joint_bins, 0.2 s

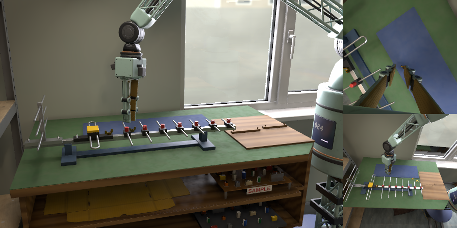R joints 19 52 87 12 39 9, 889 -244 880, 7 11 -99, -59 -79 -13, 33. Torso joints 157. Base. Camera 1041 1078 1293, -23 -93 -29, -97 24 0

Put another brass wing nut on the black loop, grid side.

123 129 124 109 134 124 47 128 128 128 128
